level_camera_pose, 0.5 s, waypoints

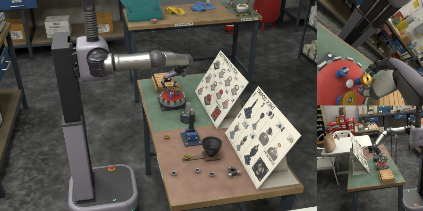R 40 1027 1902, 0 100 0, -98 0 18, 35, tips 13 15 104, 20 63 105, 5 63 105, -8 34 55. Base. Camera 1123, -1 52 86, 100 2 0
R510757726500600500402500518035t500500500i500500500m500500500r500500500 B500500500

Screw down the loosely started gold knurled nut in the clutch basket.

R510757726500600500436500423035
